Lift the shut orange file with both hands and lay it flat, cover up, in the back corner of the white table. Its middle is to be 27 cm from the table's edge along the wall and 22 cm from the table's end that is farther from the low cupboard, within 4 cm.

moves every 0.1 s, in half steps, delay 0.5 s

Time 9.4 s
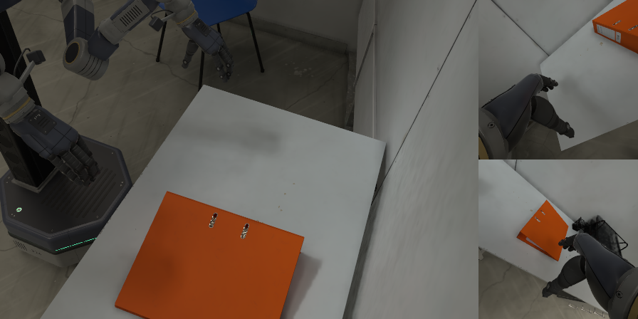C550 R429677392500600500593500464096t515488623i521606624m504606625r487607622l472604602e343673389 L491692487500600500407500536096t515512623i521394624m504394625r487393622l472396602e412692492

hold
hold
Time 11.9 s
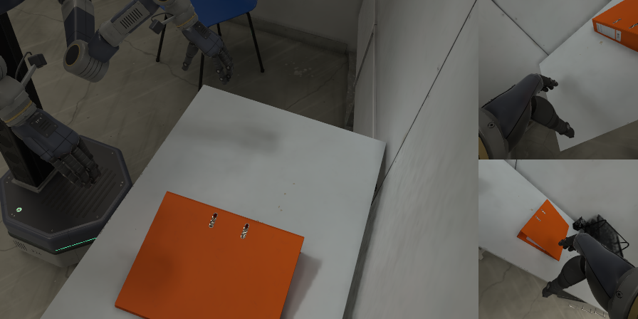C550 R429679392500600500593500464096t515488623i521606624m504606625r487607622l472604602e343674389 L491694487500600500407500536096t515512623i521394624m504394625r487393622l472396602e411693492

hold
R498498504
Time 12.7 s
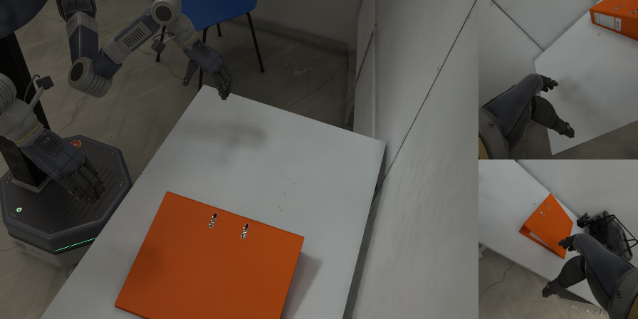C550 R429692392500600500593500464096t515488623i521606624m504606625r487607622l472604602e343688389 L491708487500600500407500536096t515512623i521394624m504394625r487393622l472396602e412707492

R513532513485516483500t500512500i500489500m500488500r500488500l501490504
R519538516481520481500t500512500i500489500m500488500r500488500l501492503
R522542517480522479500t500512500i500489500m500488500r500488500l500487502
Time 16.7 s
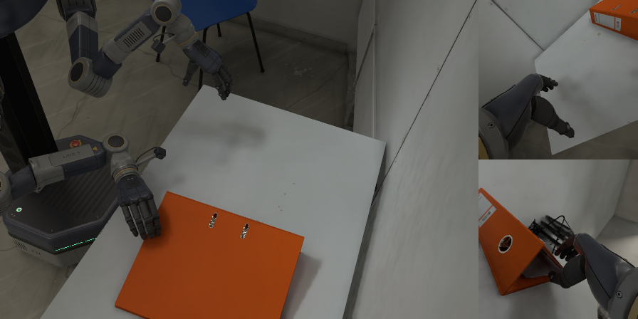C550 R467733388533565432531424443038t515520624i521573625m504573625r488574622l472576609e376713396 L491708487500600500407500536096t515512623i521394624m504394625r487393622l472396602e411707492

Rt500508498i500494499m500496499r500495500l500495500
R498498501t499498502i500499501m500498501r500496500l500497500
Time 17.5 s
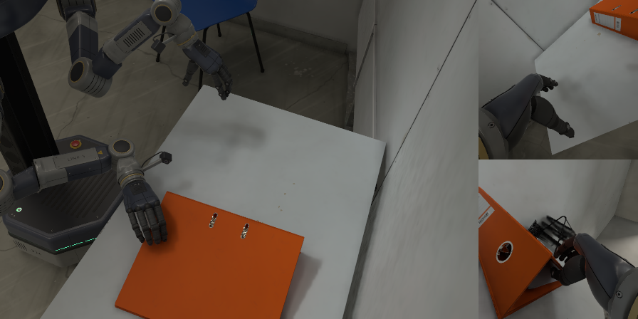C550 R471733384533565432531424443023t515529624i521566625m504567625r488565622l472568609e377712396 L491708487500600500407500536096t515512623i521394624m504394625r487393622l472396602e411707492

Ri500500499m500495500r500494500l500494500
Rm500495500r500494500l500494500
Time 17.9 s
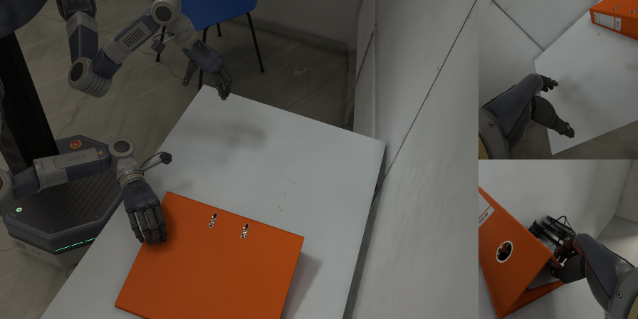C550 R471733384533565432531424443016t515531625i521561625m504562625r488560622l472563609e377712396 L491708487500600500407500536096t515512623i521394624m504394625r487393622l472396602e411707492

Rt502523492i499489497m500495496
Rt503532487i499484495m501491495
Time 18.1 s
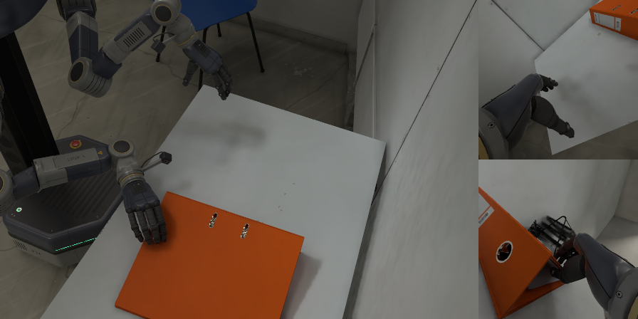C550 R471733384533565431531424443014t515530625i521560626m504558625r488556622l472558609e377712396 L491708487500600500407500536096t515512623i521394624m504394625r487393622l472396602e411707492

Rt503525489i499484493m501489494
Rt502519492i499482492m501487493r500500499
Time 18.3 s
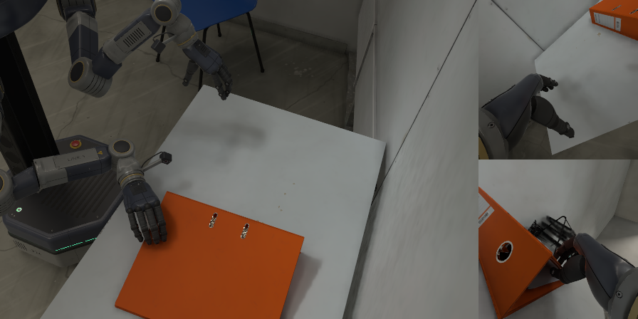C550 R471733384533565431531424443014t515530625i521561625m504557626r488552622l472554610e377712396 L491708487500600500407500536096t515512623i521394624m504394625r487393622l472396602e411707492

Rt500510497i499486495m501489495
Rt499508498i500487495
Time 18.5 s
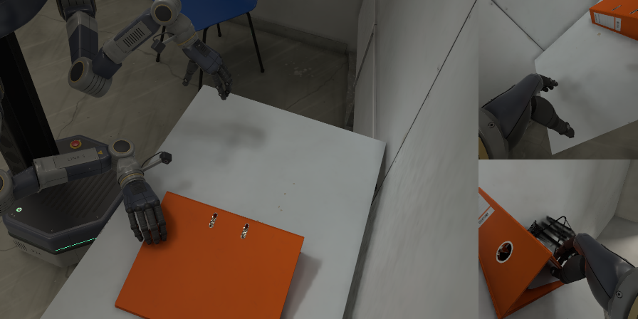C550 R471733385533565431531424443010t515533624i521559625m504557626r488552622l472554610e377712396 L491708487500600500407500536096t515512623i521394624m504394625r487393622l472396602e411707492

hold
R498498501505498504500 Lt500496501i500504501m500504500r500504500l500503502
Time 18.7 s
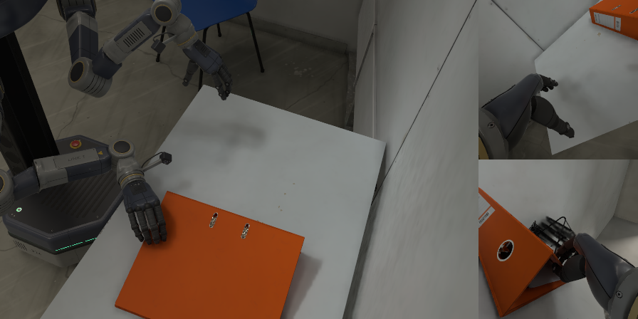C550 R471732385534564431530423444003t516541621i521559625m504558626r487552622l473555610e377712396 L491708487500600500407500536096t515512623i521394624m504394625r487393622l472396602e411707492

R493498500505494504500 L503500498498502497500t500489501i500512501m500512500r500512500l500509505
R489498497507488503500t499511496m500490495 L507504493496506493500i500513501m500512500r500512500
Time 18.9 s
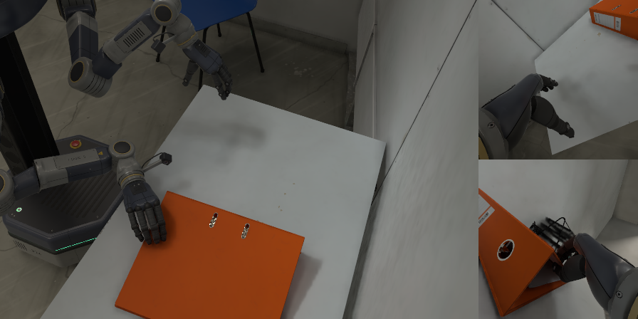C550 R471733384534563430530422445002t516541621i520559625m504558625r487552622l473555610e377712396 L491708487500600500407500536096t515512623i521394624m504394625r487393622l472396602e411707492

R482498494506480501500 L510506486494510490500t500487500i500511500m500512500r500512500l501509504
R479498492504474502500 L514508484490512487500t500488500i500511500m500512500r500512500l501510503
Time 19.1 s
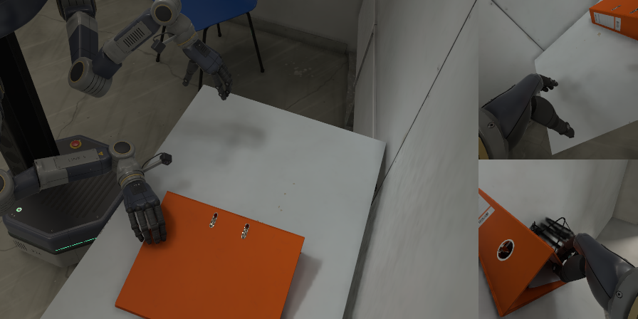C550 R471733384534563430530422445004t516539622i521559625m505557625r488552621l473555610e377712396 L491708487500600500407500536096t515512623i521394624m504394625r487393622l472396602e411707492

R476496489505468504500t498512496i499487495e419478475 L520510478488516484500t500487500i500511500m500512500r500512500l500510502
R477496486507464503500t497510497e411470478 L525514472488520481500t500487500i500511500m500512500r500512500l500512501
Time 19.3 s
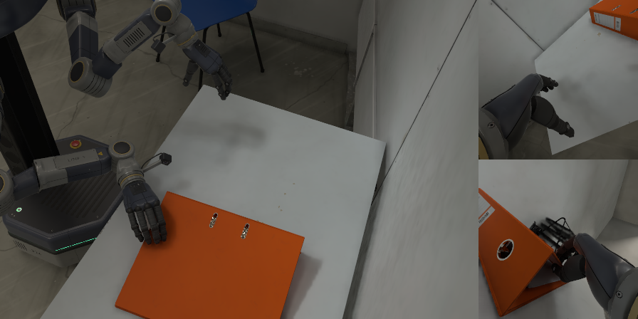C550 R471733384534563430531422445004t516539622i521559625m505557625r488552621l473555610e377712396 L491708487500600500407500536096t515510624i521397625m504396625r488396622l472397603e411707492

R479498485507462503500i500487495 L528516469486522478500t500488500i500511500m500512500r500512500l500511500
R482500483504462502500t497512496 L529518468483524477500t500496500i500502500m500501500r500506500l500506500
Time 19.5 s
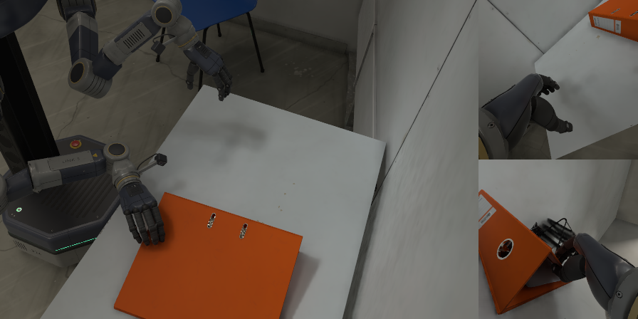C550 R470733384536563431533423446004t517538622i521559625m505557625r488552621l473555610e374712395 L492708486502600499407502538083t515503624i521406626m504404625r488404622l472403606e411708492

R487500482504462502500t498515494i500485494m501490495 L529520468482524476500t501486498i500508499m500504499r500504500l500504500
R490498480505462504500t498518493i499484493m501489495 L531520467482524476500t500498500i500503500m500503500
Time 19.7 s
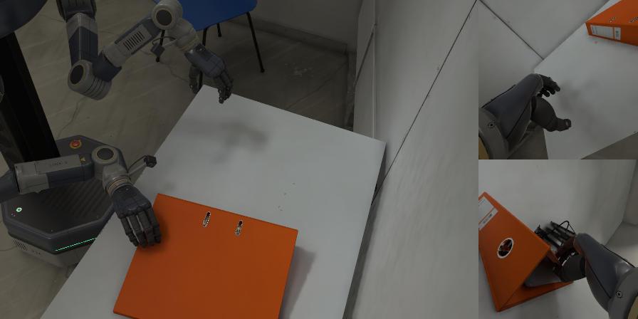C550 R467733382544563436539422451004t517539622i521558625m504557625r488552621l473555610e367712393 L495710483508599494410510543065t515494624i521414626m504413625r488413622l473411609e411710492

R495498480505462504500t499519493i499483493e446482503 L531520467482524476500t500490498i500508499m500506499
R499498479503462505500t498517493m500488494 L528520466482524476500t499504501i500499500m500502500
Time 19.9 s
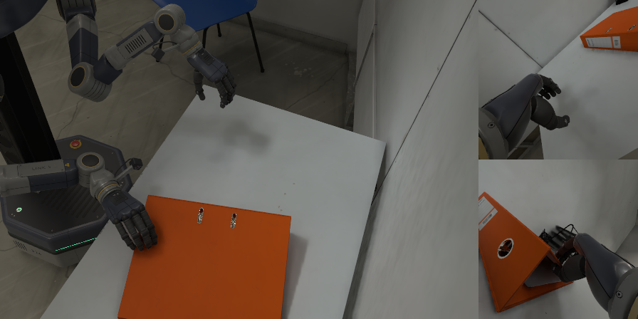C550 R465732381552563443545422456004t517539622i520558625m504557625r488552621l473555610e357709391 L498711479515598488415518550050t515486624i521421626m504420625r488420622l472418609e410712493

R503500479503462505500i500483493 L527520464482524476500
R505500478503462505500 L530522465483522477500
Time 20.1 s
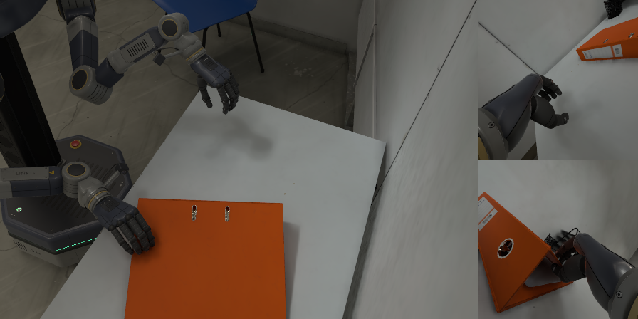C550 R464732379558563448549422461004t517538622i521558625m504557625r488552621l473555610e348708390 L500713476520596483421526555043t515482624i521424626m504424625r488425622l473422609e410715493

R510500478504462507500 L529522463483524477500
R512502478503462508500 L527522464482524476500e523518518
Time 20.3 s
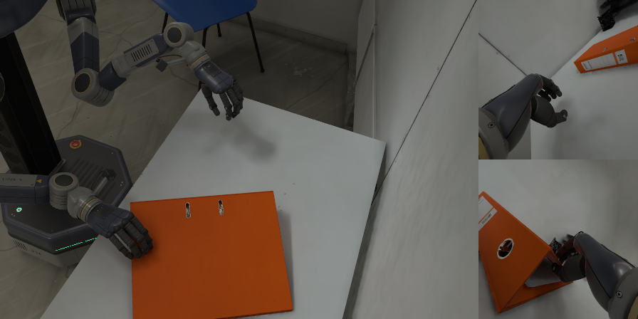C550 R463732376566563458555422470003t516540622i520558625m504557625r488552621l473555610e340707390 L505716470528592472431540561035t516476624i521428625m504426625r488426622l472424609e411719495

R516502481501462506500 L527522464482524476500e526512519
R521502480501462506500t497516494i500482492 L526522463482524476500e533510522
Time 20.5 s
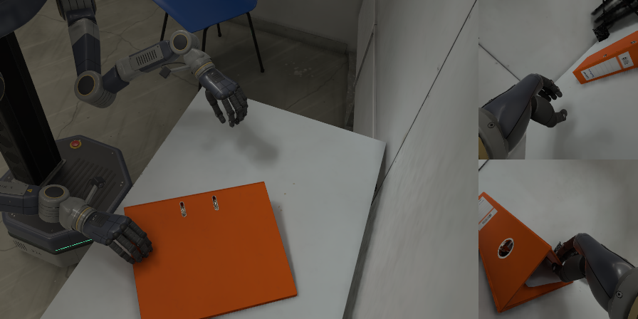C550 R463732374571563467559422478002t516540622i520558625m504557625r488552621l473555610e335709392 L508718466533587463441549564033t515476624i521429625m504427625r488426622l473424609e412722496

R523500481503460508500 L526522463482524476500e536504524
R524500482502462511500t497513496i500483493 L523524462485524476500
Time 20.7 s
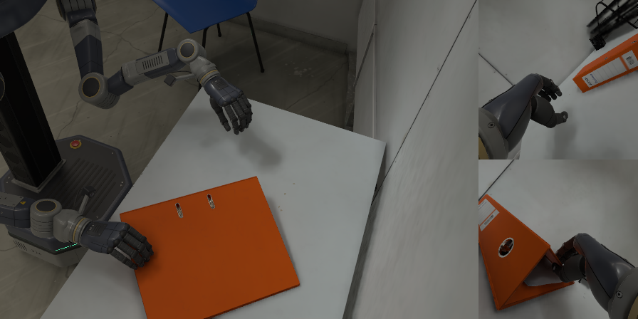C550 R464732371574563477561422485002t516540622i520558625m503556625r488552621l473555610e333716394 L512720461537582455451558565037t515479624i521427625m504427625r488426622l473424609e413725498

R525498487500466512500t496512496i501484493m502489495 L518520468486520478500
R521498492500472512500t496510497i501486494m502490495 L512516474487516482500
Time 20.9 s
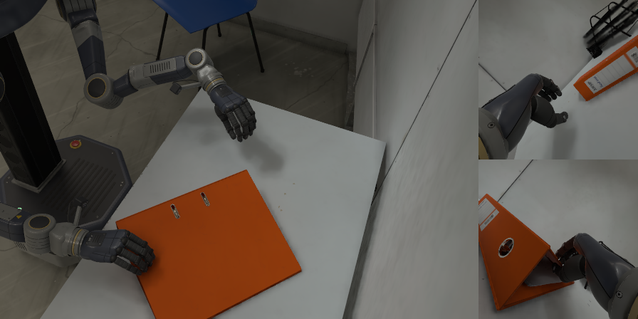C550 R466732369577563486562422494003t516540622i520558625m503556625r488552621l473555610e335724396 L515722457539575447463566565038t515479625i521427625m504427625r488426622l473424609e416727501

R514498496499480510500 L507510481491512489500
R508498497498486508500t497515495i499485494 L504504491496508493500
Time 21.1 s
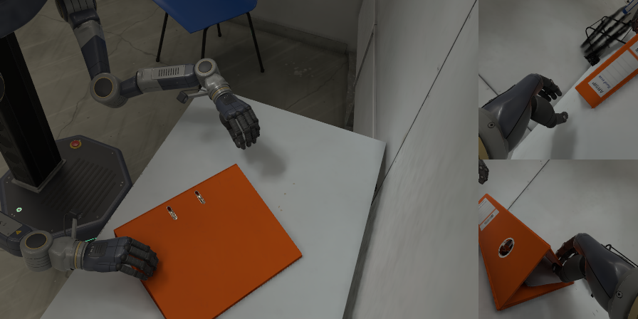C550 R468732367578562494562422500003t516540622i520558625m503556625r488552621l473555610e341729397 L517724453540569440472571564038t515479625i521427625m504427625r488426622l473424609e419728503

R503498501499492510500t499519493i499483493m500489494 L501500497497504495500
Rt499520492m500488494
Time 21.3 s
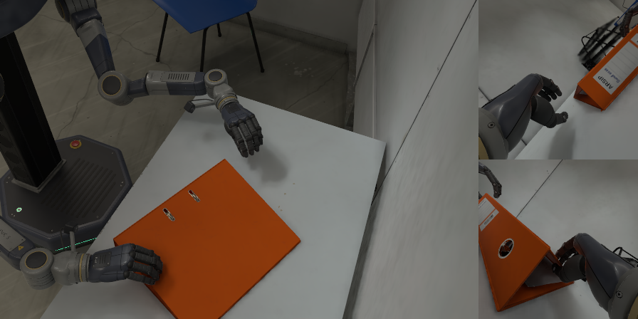C550 R471733364577563508562423510004t515539622i520558625m503556625r488552621l473555610e349727396 L521728447540561431487578562038t515479625i521427625m504427625r488426622l473424609e424728506

Rt499519493
Ri498482492
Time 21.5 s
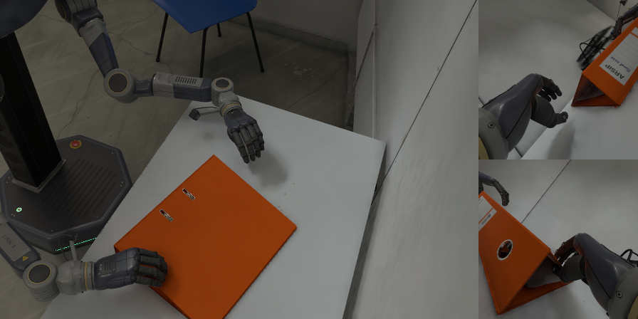C550 R473733363576564515562423515006t515537623i522558625m504557625r488552621l473555610e356723395 L522729444539555426495581558038t515479625i521427625m504427625r488426622l473424609e428728508

hold
R500500504
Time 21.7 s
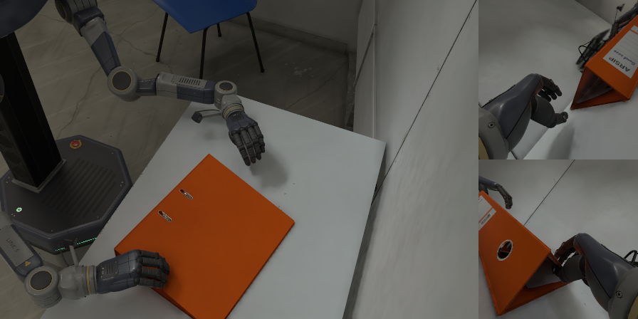C550 R474733363575564517561423517005t514537623i522558625m504557625r488552621l473555610e360721394 L522729443539553425499582557038t515479625i521427625m504427625r488426622l473424609e430727509

L498498504
hold
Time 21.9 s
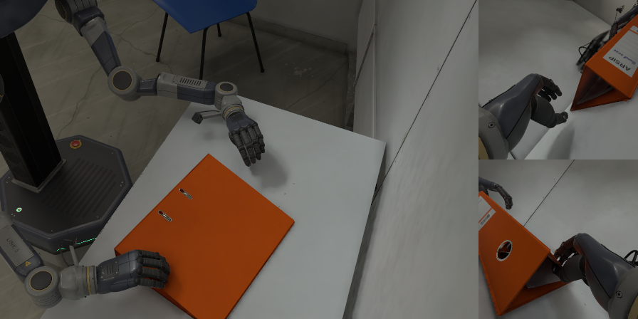C550 R474732363575564518562423516004t515539622i522559625m503556624r488552621l473555610e361721394 L522729443539553424499582557038t515479625i521427625m504427625r488426622l473424609e431726509

Rt498517494i497481492 L498498504
hold
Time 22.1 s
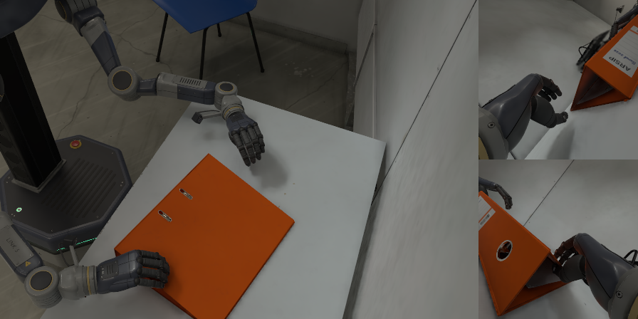C550 R474732363575564518562423516004t515538622i522559625m503556624r488552621l473555610e361721394 L522729443539553424499582557038t515479625i521427625m504427625r488426622l473424609e431726509

hold
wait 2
R499500503493498504500t499513496i502485494m502491496 L492508484
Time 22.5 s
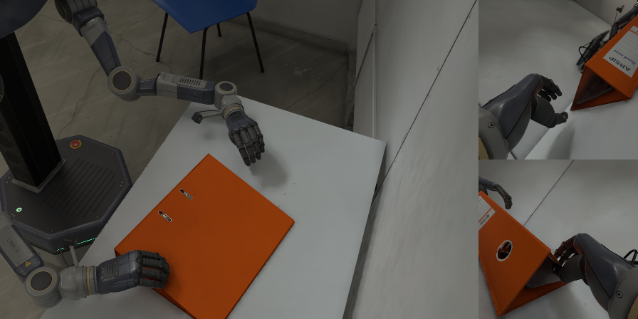C550 R474732363575564518562423516004t515538622i522559625m503556624r488552621l473555610e361721394 L522729443539553424499582557038t515479625i521427625m504427625r488426622l473424609e431727509

R498500504492498498500t499510497i502486494m502492496 L485516465500498500500
R498500504490498495500t499508498i502487495 L483516450
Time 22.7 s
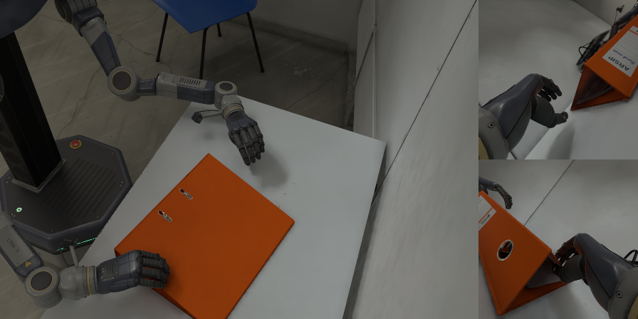C550 R474733363575564518562423517004t514538622i519558624m503556624r488552621l473555610e361721394 L522729443539553424499582557038t515479625i521427625m504427625r488426622l473424609e430727509

R498500504489498493500t499507498i501489495m501492496 L487512445500498500500
R498500504489500490500t499506498i501490496 L490504450
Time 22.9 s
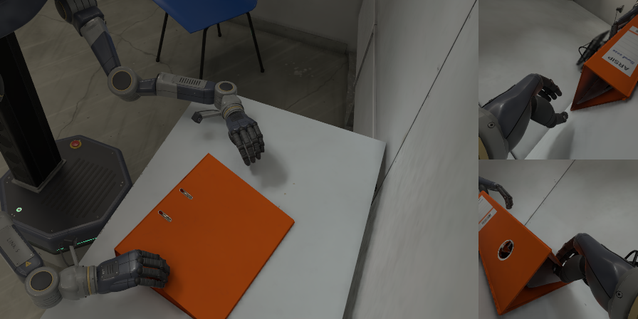C550 R474732363575564518562423517004t514538622i518557624m503556624r488552621l473555610e361721394 L522729443539553424499582557038t515479625i521427625m504427625r488426622l473424609e430727509

R498502504488500489500t499506499i500489496m500495498 L491500459500498500500t500496500i500503500m500503500r500504500l500504500
R498502504489498490500t500505499i500490497 L495496473i500504500m500504500r500505500l500505500
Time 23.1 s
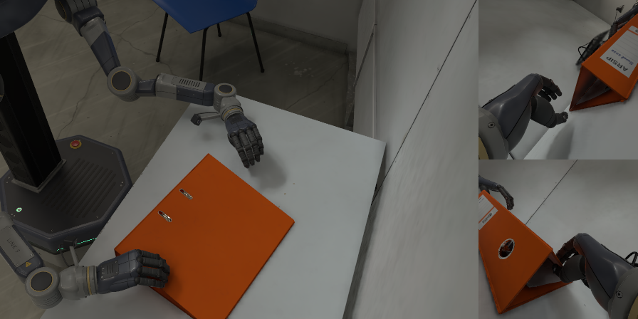C550 R474733363576563516560422519004t514538622i519558624m503556624r488552621l473555610e361721395 L521731440539553424499582557038t515479625i521427625m504427625r488426622l473424609e430727509

R498502504493498493500m500497499 L497498483t500498499i500500501m500499500
R498502504m500498499 L499498494t501494499i500502500m500501500
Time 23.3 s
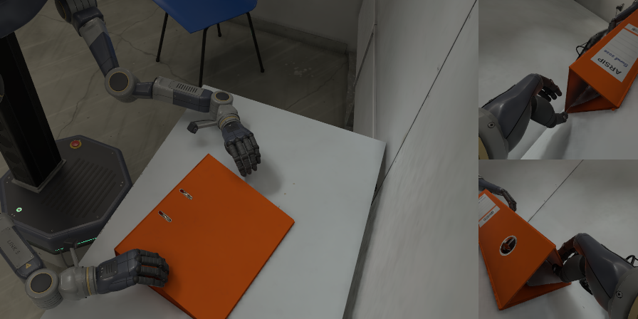C550 R474733363579560514556420522003t514538622i520557624m504555624r488552621l473555610e361723395 L520733434539553425498582557038t515479625i521427625m504427625r488426622l473424609e429727508

Ri500491496 Lt500499500m500501500
Lt500496500i500504499m500502500
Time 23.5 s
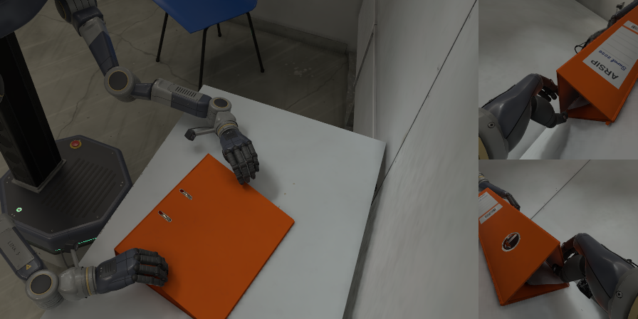C550 R474732363582556512552418525002t514538622i520557624m504553623r488552621l473555610e361725396 L519733429540553425498582557038t515479625i521427625m504427625r488426622l472424609e429725507

Rm501500500 Lt500500501i500503500m500502500r500503500l500503500
R498502504500500500500 Lt500497500i500504500m500504500r500505500l500505500
